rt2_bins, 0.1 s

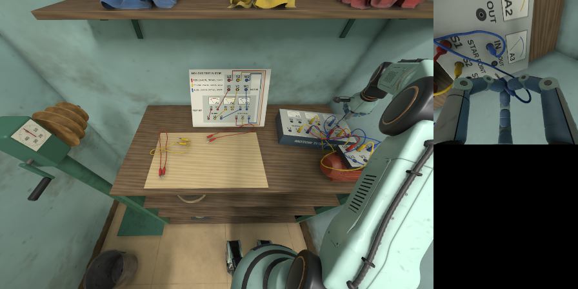R 570 -425 1054, 29 -29 -91, 60 -69 41, 8, tips 0 -11 131, 12 5 133, -12 5 133. Base. Camera 47 209 1521, 60 -1 -80, -1 -100 0

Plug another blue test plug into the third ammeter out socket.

0 129 126 120 125 129 129 255 128 128 128 128 128 128 128 128 128 128 128 128
